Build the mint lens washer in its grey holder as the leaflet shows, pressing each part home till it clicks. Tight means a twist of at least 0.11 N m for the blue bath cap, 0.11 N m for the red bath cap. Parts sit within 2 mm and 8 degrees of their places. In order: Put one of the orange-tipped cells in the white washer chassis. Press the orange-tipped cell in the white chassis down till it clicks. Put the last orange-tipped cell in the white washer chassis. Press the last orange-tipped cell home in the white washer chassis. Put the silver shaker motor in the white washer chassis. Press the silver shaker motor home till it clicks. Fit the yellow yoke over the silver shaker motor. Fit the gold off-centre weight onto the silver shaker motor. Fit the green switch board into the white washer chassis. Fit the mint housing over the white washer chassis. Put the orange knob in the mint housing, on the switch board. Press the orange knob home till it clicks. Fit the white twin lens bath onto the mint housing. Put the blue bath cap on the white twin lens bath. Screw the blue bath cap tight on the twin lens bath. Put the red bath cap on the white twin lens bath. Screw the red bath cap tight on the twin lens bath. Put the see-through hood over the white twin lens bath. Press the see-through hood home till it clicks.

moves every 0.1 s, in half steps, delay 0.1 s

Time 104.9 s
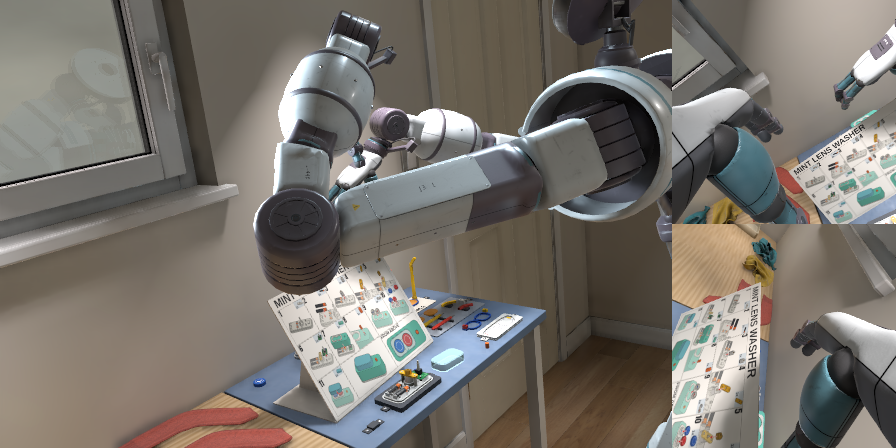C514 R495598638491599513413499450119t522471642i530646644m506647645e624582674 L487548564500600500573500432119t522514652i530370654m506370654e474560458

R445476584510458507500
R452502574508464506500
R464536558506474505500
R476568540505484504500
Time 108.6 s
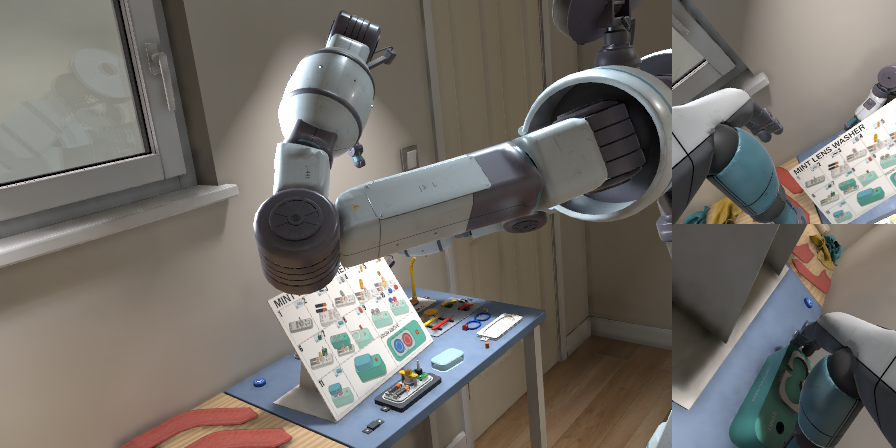C514 R473680662479597515438499422119t522472644i530643646m506644646e605610651 L487548564500600500573500432119t522514652i530370654m506370654e474560458

Rt500502501i500493504m500495503
Rt500502501i500498501m500495504
Rt500502501m500495503
R500502500t500503502m500494503
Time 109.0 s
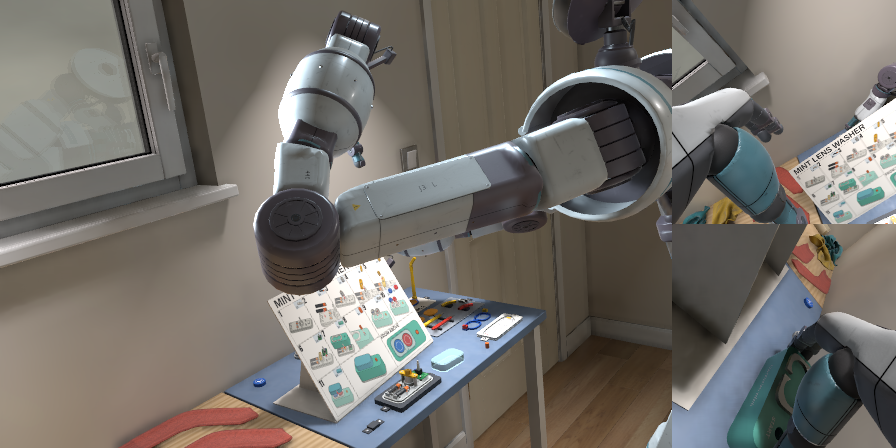C514 R473680661479597515438498422119t521476646i530637650m506638651e605610651 L487548563500600500573500432119t522514652i530370654m506370654e474560458

Rt500504502m500494503
Rt500500499m500495502
Rt500499499m500495501
Rt500501500i500498501m500499500
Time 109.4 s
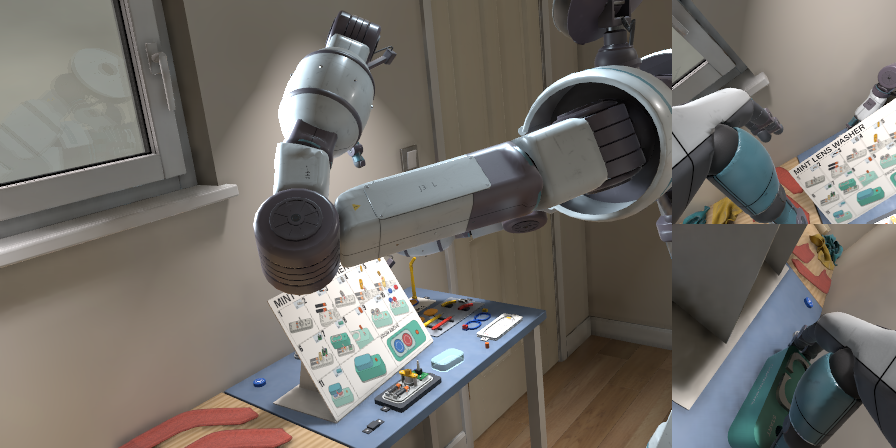C514 R473681662479597515438499422119t521478647i530639649m506631654e605610651 L487548564500600500573500432119t522514652i530370654m506370654e474560458

Rt500513505i500490504m500496501
Rt500527507i500482505m500492501
Rt501536507i500476506m500487502
Rm500486501
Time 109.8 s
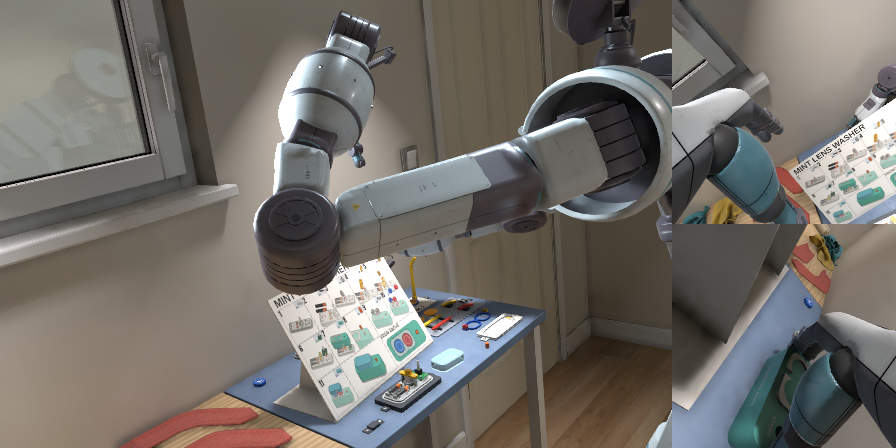C514 R473680661479597515438498422119t521481649i530635650m506630654e605610651 L487548563500600500573500432119t522514652i530370654m506370654e474560458

hold
R500498500m500485501
R500492500i499478505
R500478500
R501462498502498501500
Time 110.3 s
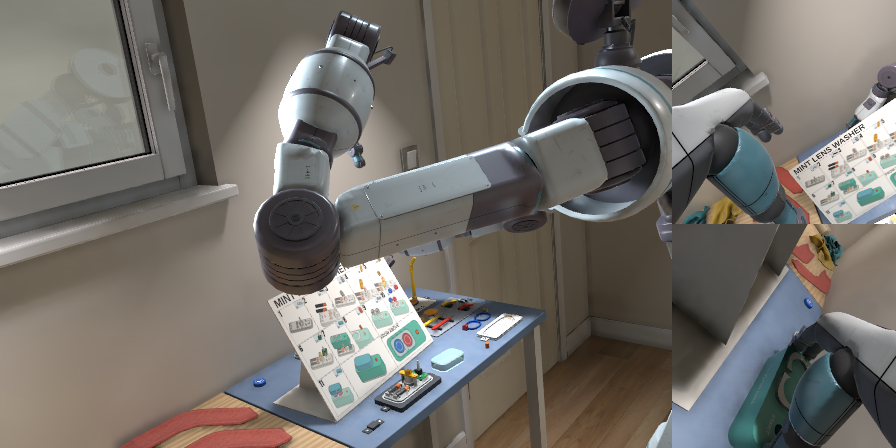C514 R473680661479597515438499422119t522483650i530634650m505631654e605609651 L487548563500600500573500432119t522514652i530370654m506370654e474560458

R508440496504496505500t499530504m501483501e526484529
R516418492506494509500e544480539
R521398488507492510500e550478543
R522384484508490513500e547472541
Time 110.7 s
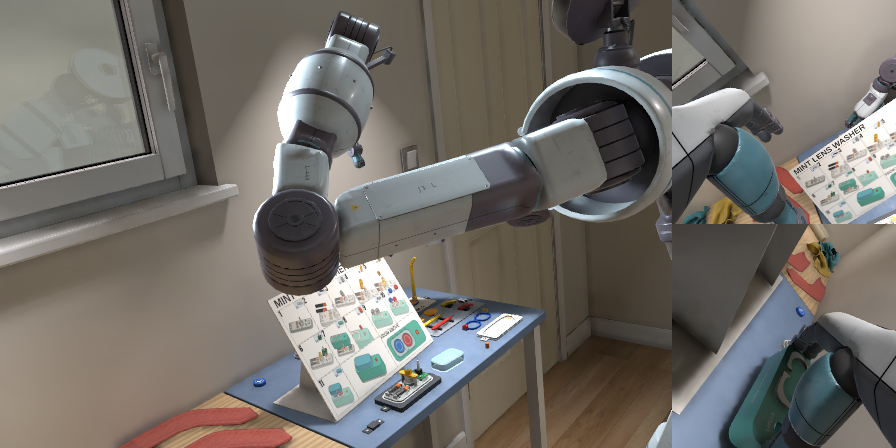C514 R474668661475595517439499420119t523485650i530636649m505633654e610607656 L487548563500600500573500432119t522514652i530370654m506370654e474560458

R521382478507490510500t498527503i499475507m501480502
R516376474506492509500
R512374469504496508500
R509376467
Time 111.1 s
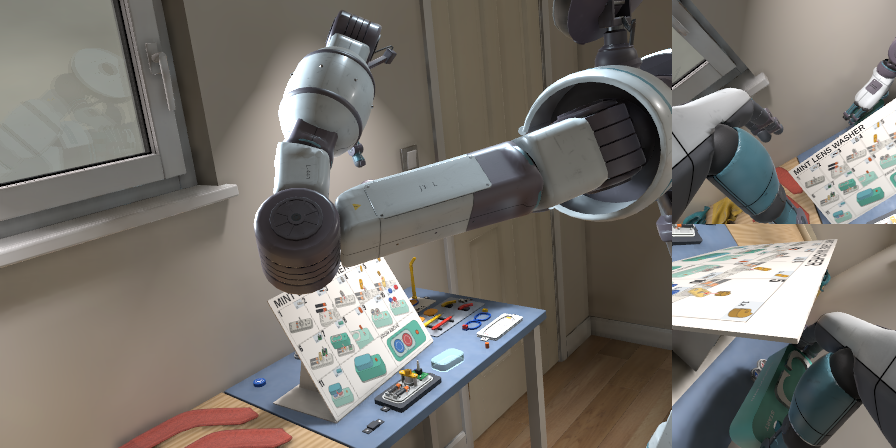C514 R478644657467592521445499417119t523486651i530638649m505634654e619600664 L487548564500600500573500432119t522514652i530370654m506370654e474560458

R506376460t497525503i499472507e496450522
R503378451e486446519
R507390436498504496500
R511410417496506495500
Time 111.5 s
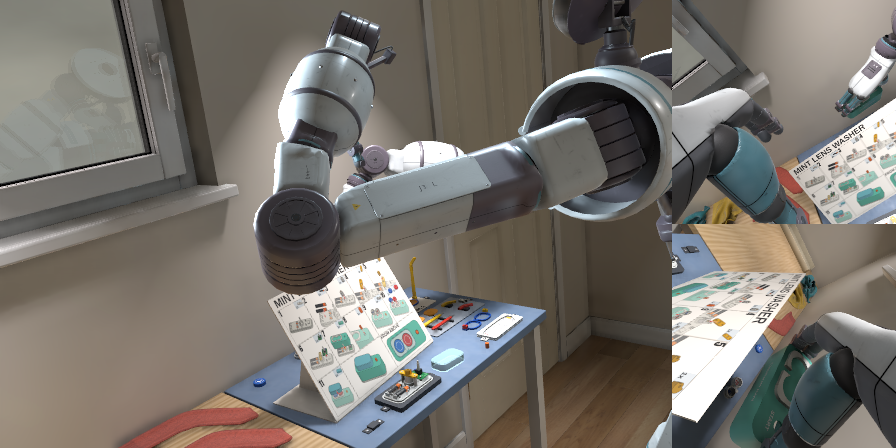C514 R479621650464591522445499417119t523486651i530638649m505634654e619591669 L487548564500600500573500432119t522514652i530370654m506370654e474560458

R518436400495508494500t496525503
R525464387494508491500
R529492381493510490500
R530512379491510491500
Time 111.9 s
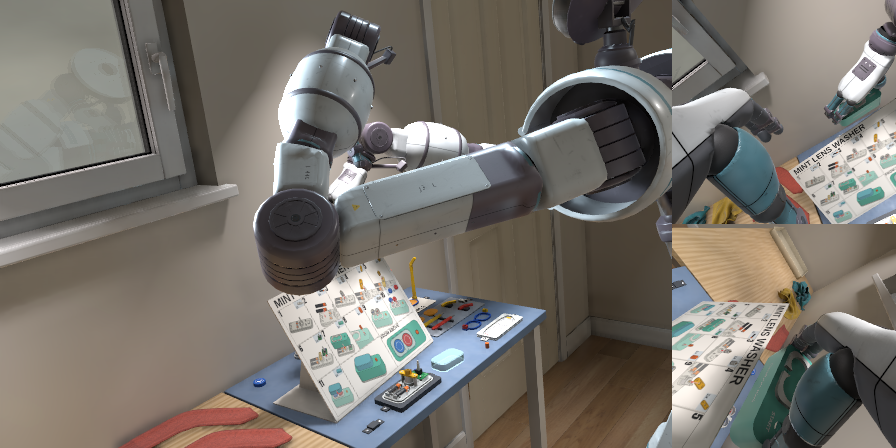C514 R482604632469592522441499420119t521485651i530637649m505634654e615586669 L487548563500600500573500432119t522514652i530370654m506370654e474560458

R532532383491508491500
R536548388493506493500e491532481
R538562396495504494500e498540482
R538578409497504498500e508550479
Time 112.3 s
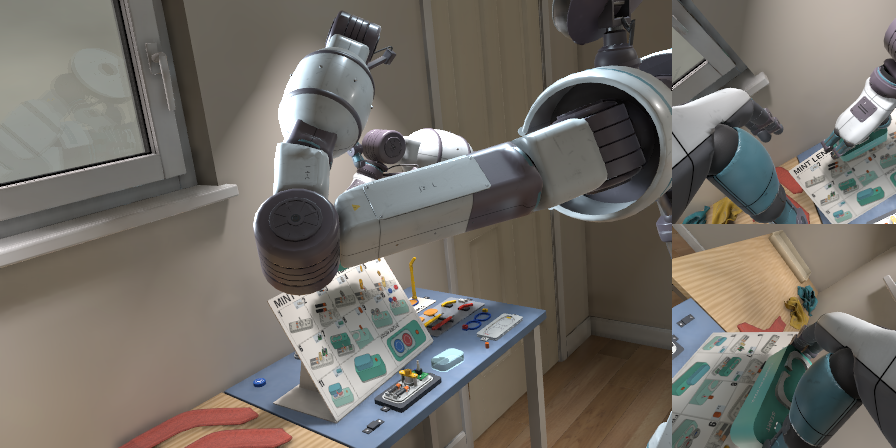C514 R490609605477595519435499424119t521485651i530637649m505634654e612591666 L487548563500600500573500432119t522514652i530370654m506370654e474560458

R539598425498502499500t498524503i499472507m501478502
R539608439
R538616451
R537618455500500500500
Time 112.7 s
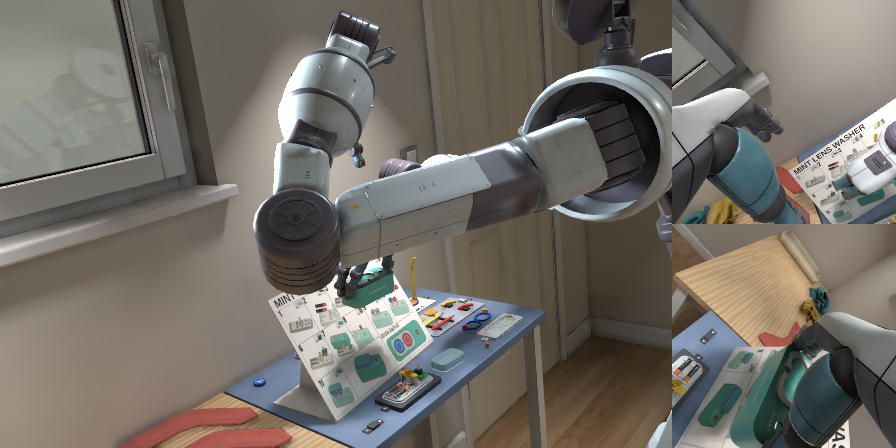C514 R498628588478596518433499425119t521485651i530637649m506634654e616603661 L487548563500600500573500432119t522514652i530370654m506370654e474560458

R535614461500502500500
R531608463498504499500t498523503i499471507
R527590470497506498500
R519568477497506498500
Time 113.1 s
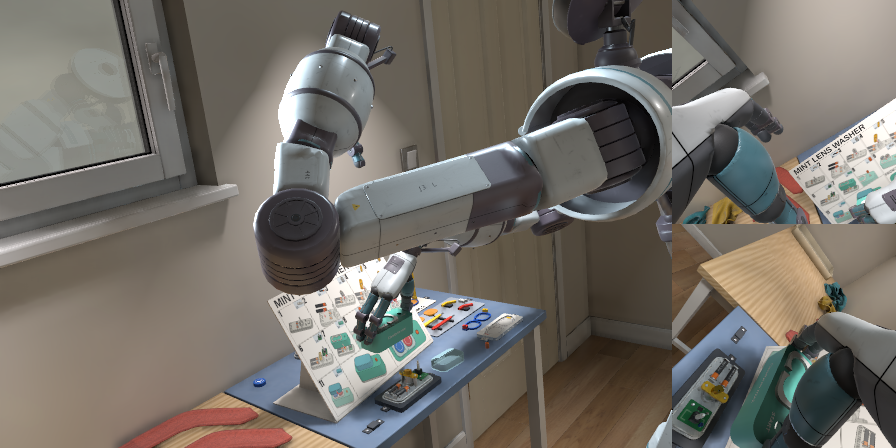C514 R505652580479596518432499427119t521485651i530637649m506634654e623617656 L487548564500600500573500432119t522514652i530370654m506370654e474560458

R511540488
R505518494
R501504498
hold
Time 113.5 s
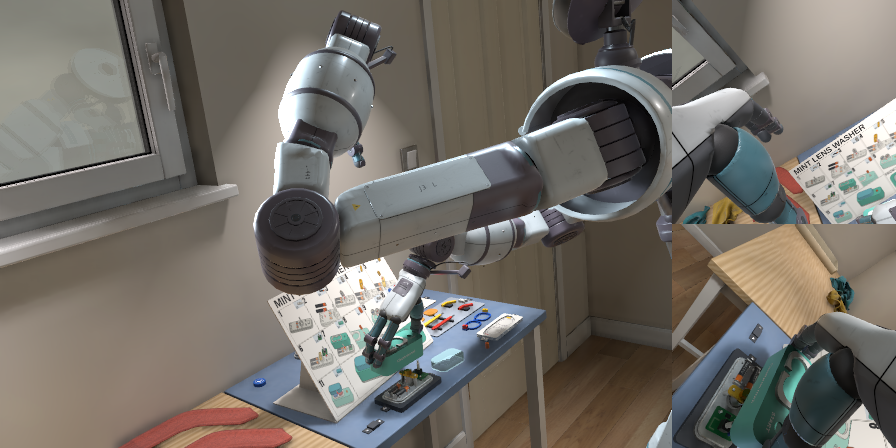C514 R508661576480596517430499428119t521485651i530637649m506633654e627622652 L487548563500600500573500432119t522514652i530370654m506370654e474560458

Rt498522503i498471507m501478502
R506500495498496496500
R516500484495490494500
R518510481495488494500
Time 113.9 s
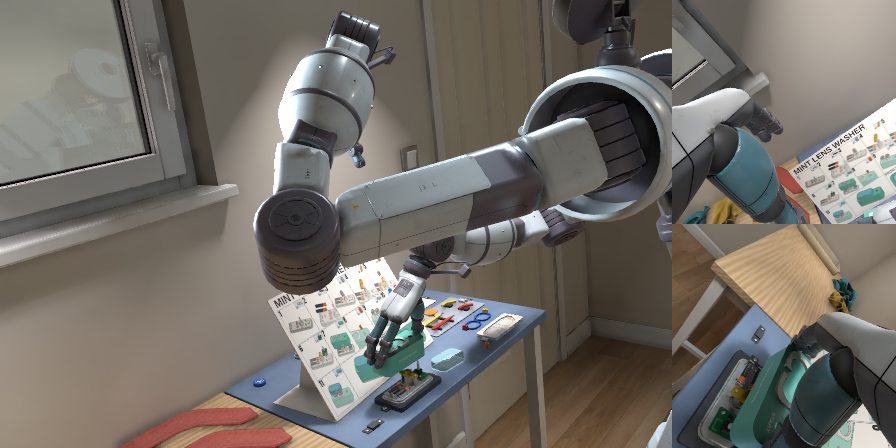C514 R509662575482597516432499427119t521485650i530636650m506633654e627622653 L487548563500600500573500432119t522514652i530370654m506370654e474560458

R513524485496492495500
R509538491498496496500
R505544496e508510496
R503544500
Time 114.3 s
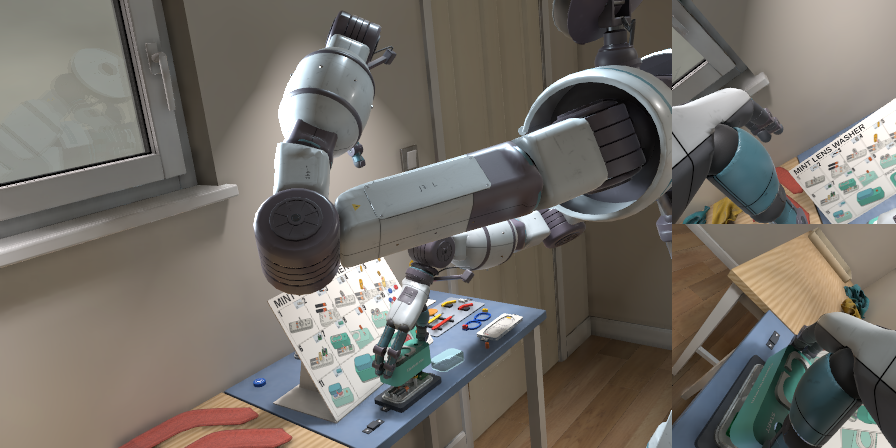C514 R512667573484598513436500424119t521484650i530636650m506633654e627623652 L487548563500600500573500432119t522514652i530370654m506370654e474560458

R500538500
R500528500
R498514499
R497506500
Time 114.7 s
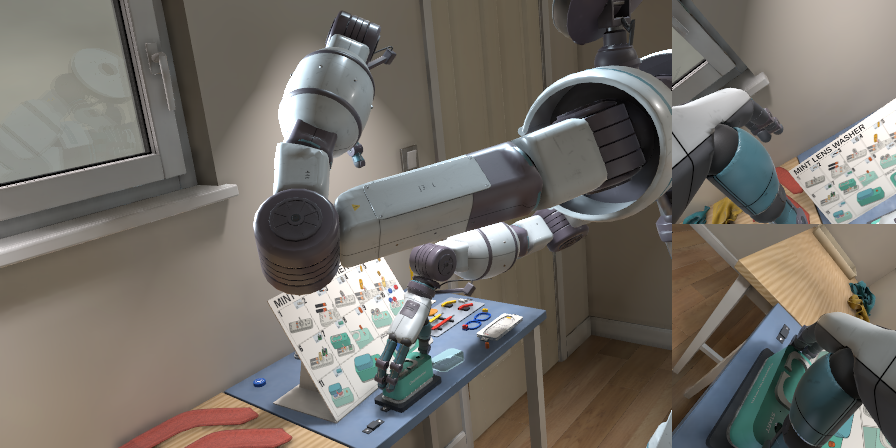C514 R512674572484598513436500424119t521484650i530636650m506633654e629625651 L487548564500600500573500432119t522514652i530370654m506370654e474560458

R497504500
Rt499522503i498471507m501478502
R500502500
R502502501
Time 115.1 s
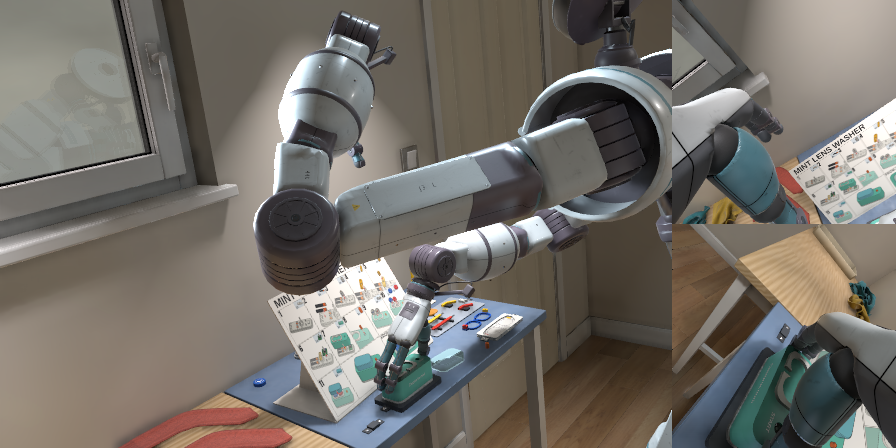C514 R512675572484598513436499423119t521484650i530636650m506633654e629625651 L487548564500600500573500432119t522514652i530370654m506370654e474560458

hold
hold
hold
R501506498t498529503i499465507m502475502
R501510498502498501500t498531503i499464507m502474502
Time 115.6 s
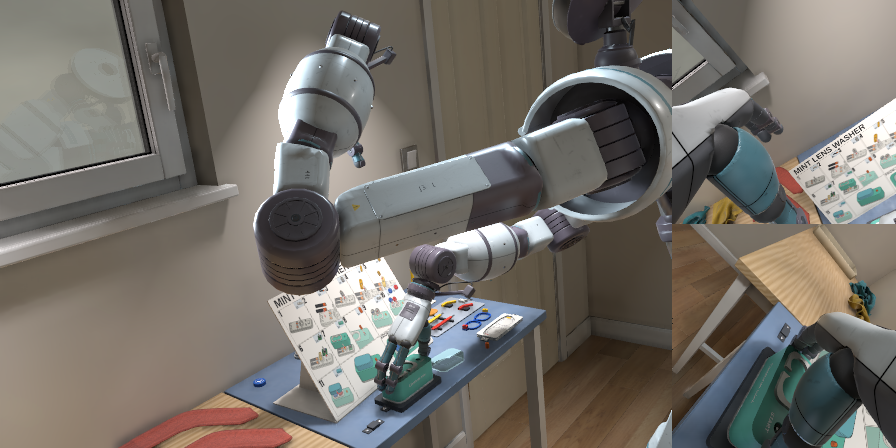C514 R512675573484598513436499424119t522484650i530636650m506633654e629625651 L487548563500600500573500432119t522514652i530370654m506370654e474560458

R501514498
R501520498500500500500i498464506
R500524500
R500528500t501542503i500470506m500481501
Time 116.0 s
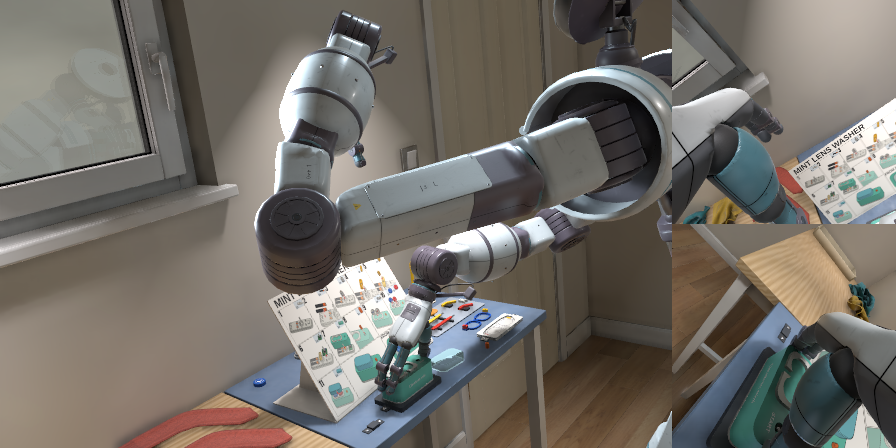C514 R512676572483598513436499423119t521484650i529635650m506633655e629626650 L487548563500600500573500432119t522514652i530370654m506370654e474560458

hold
hold
hold
hold
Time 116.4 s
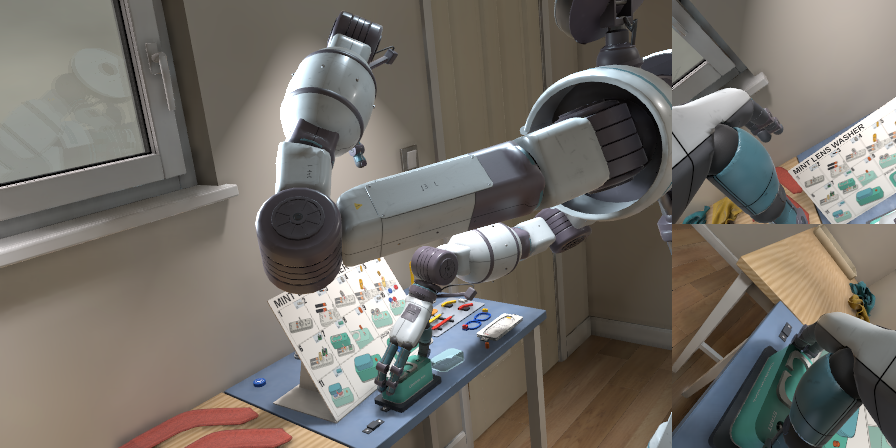C514 R512676573483598513436499423119t520486651i530637649m505635654e630626650 L487548564500600500573500432119t522514652i530370654m506370654e474560458

R498514499
R502504501500500500500
R500502500
R500502500t501530504i499477507m501484502
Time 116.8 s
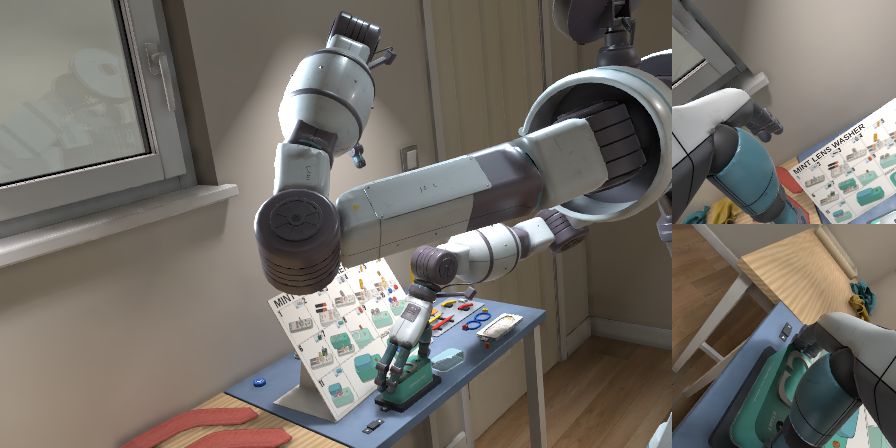C514 R512676572483598513436500423119t520487651i530637649m505635654e629626650 L487548563500600500573500432119t522514652i530370654m506370654e474560458

Rt500510502i499492503m500495501
Rt499500500i499500500m499500500
Rt499499500i500499500m499500500
Ri500499500m500500499
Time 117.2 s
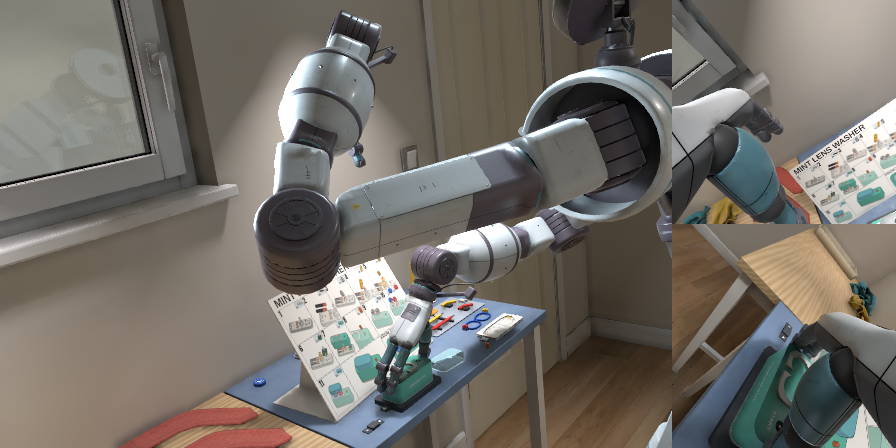C514 R512676573483598513436499423119t521485651i530640648m505636654e630626650 L487548563500600500573500432119t522514652i530370654m506370654e474560458

Rt500501501m500501499
Rt500500501i500502498m500503498
Rt501498499i500506494m500506495
Rt501493495i500511490m501507494
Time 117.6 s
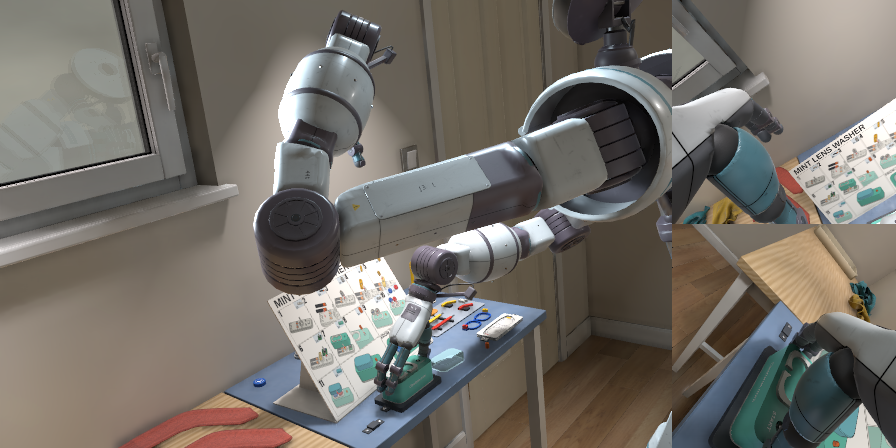C514 R512676573483598514436500423119t520481650i530640647m505638652e630626650 L487548563500600500573500432119t522514652i530370654m506370654e474560458

Rt501486492i500513490m501508494
Rt500492494i500508494m501504496
Rt500498498i500502500m500501499
Ri500498502m500498501
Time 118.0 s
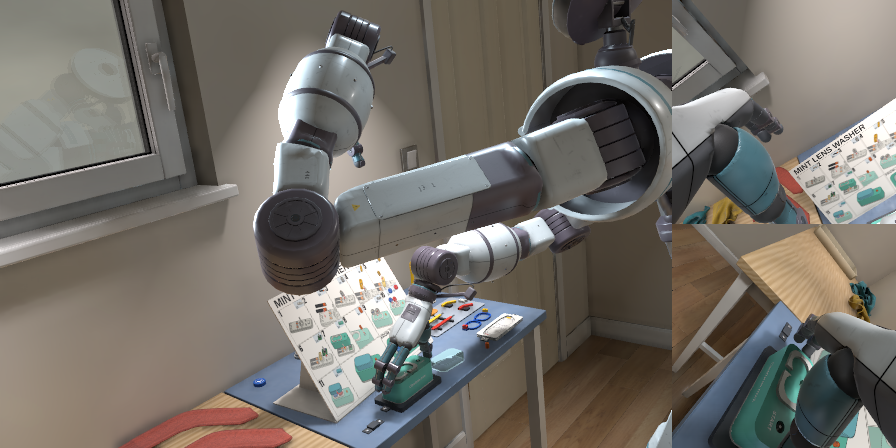C514 R512676573483598513436499423119t521470644i530653636m506646645e630626650 L487548563500600500573500432119t522514652i530370654m506370654e474560458

Ri500497503
Ri500497502
Ri500497502
Ri500497502
Ri500497503
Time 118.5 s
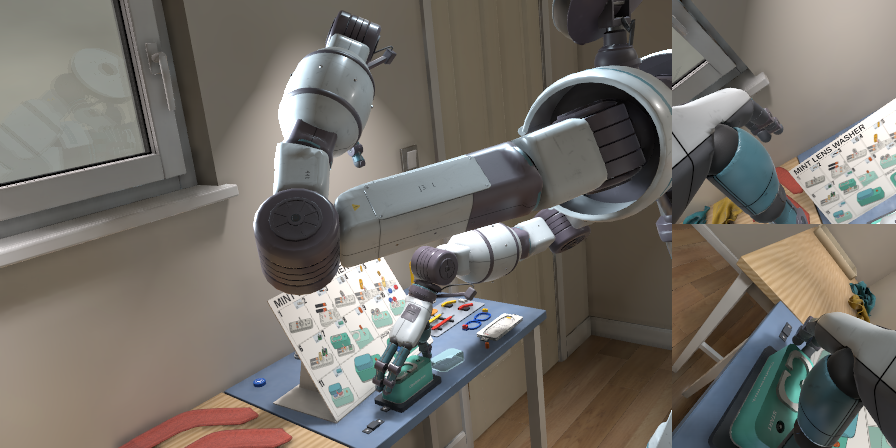C514 R512676573483598513436499423119t521472644i530649640m506644646e630626650 L487548563500600500573500432119t522514652i530370654m506370654e474560458

Ri500497503
hold
Ri500497502
Ri500497502
R500496500
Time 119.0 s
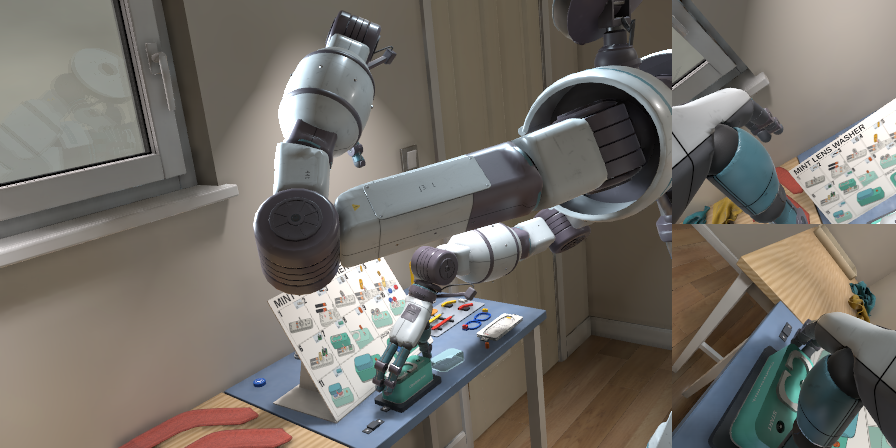C514 R512676573483598513436499423119t521472644i530646643m506644646e630626650 L487548563500600500573500432119t522514652i530370654m506370654e474560458

R500474500
R500446500
R500420500
R500410500
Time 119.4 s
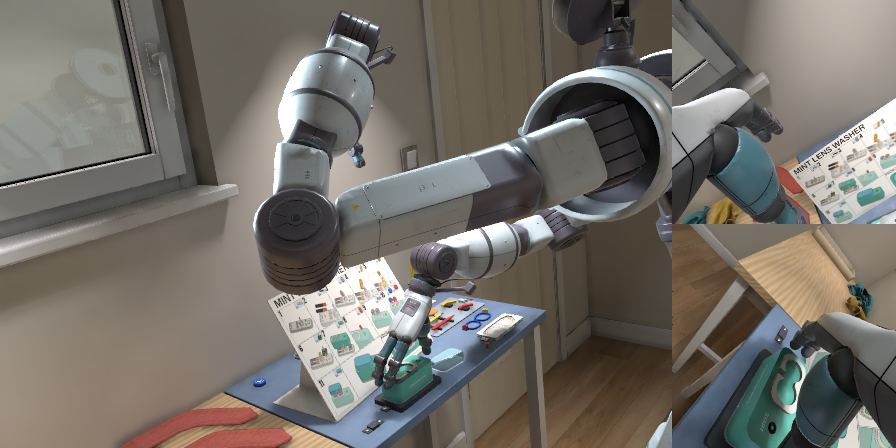C514 R512673573483598513436499423119t521472644i530643645m506644646e629624652 L487548564500600500573500432119t522514652i530370654m506370654e474560458

R500432500
R500464500
R500488500
hold
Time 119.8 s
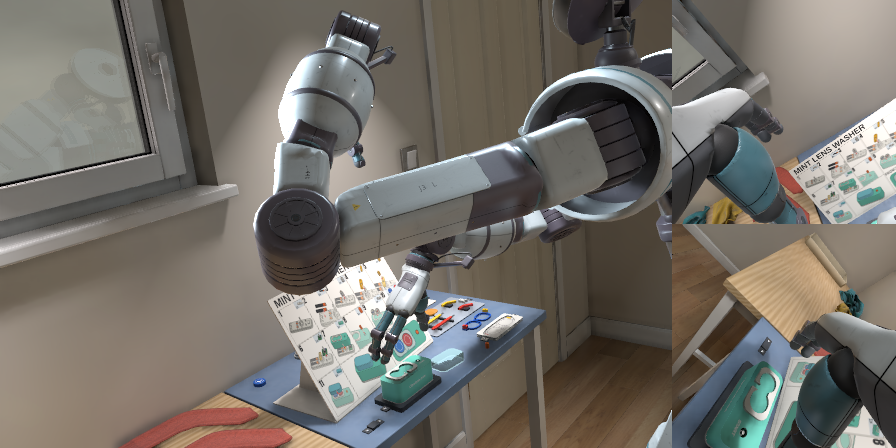C514 R512657573483598513436499423119t521472644i530643645m506644646e626620654 L487548563500600500573500432119t522514652i530370654m506370654e474560458

L500500500
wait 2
Rt500501501i499498502m500491501
Rt500505504i496494505m500460500
Rt501510506i494489506m501424475
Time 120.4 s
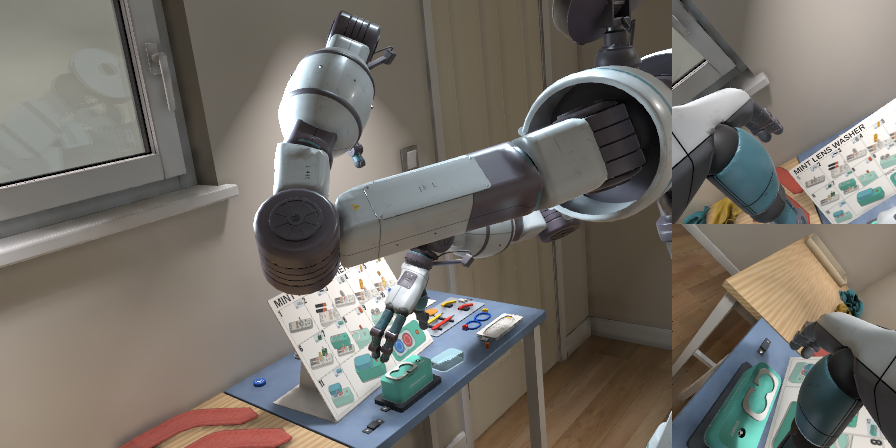C514 R512657573483598513436499423119t521473645i529643646m506638647e626620654 L487548563500600500573500432119t522514652i530370654m506370654e474560458

Rt503512507i493488506m502426451
Rt500509504m503457455
Ri498496502m502486472
Rm501497489
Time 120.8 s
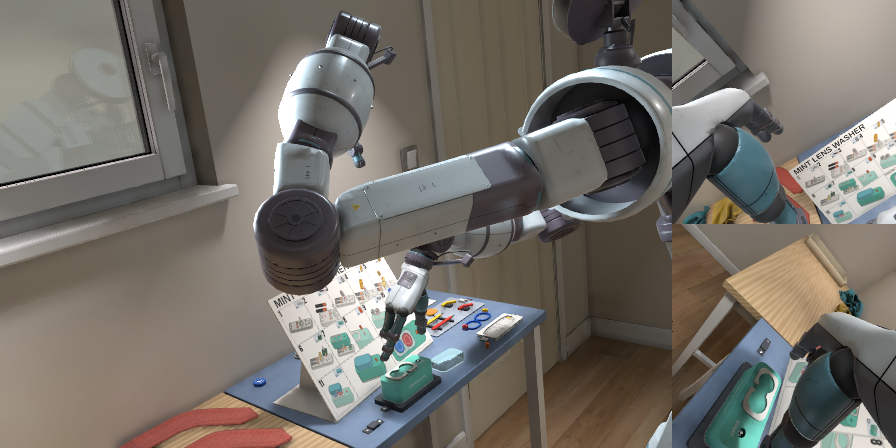C514 R512657573483598513436499423088t522485651i521631652m508557601e626620654 L487548563500600500573500432119t522514652i530370654m506370654e474560458

Rm500498494
Rt500507502i500499501
R503496502t500511502i500497501
R506492505500502500500t500513501i500493501
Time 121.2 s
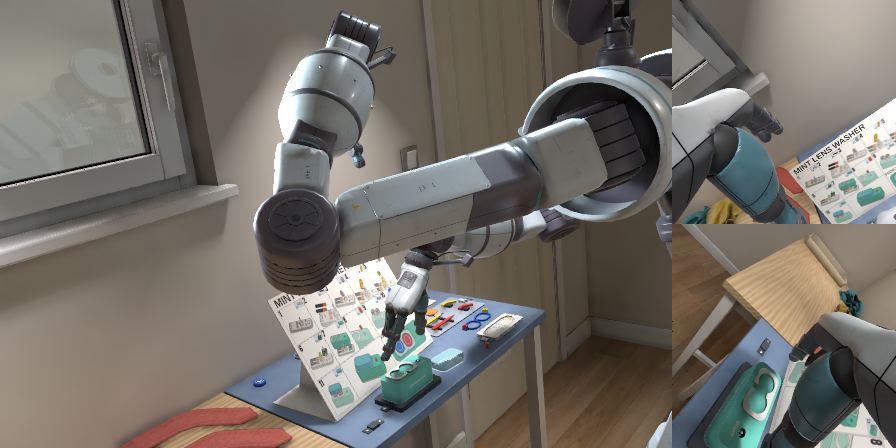C514 R512657573483598513436499423082t521489653i521628653m508554593e626620654 L487548563500600500573500432119t522514652i530370654m506370654e474560458

R510492510500504500500t500512500i500491501
R515498513498506499500t500510500i500490501
R522502518498510499500t500510500i500490500
R525506523497512498500t500509499i500489500
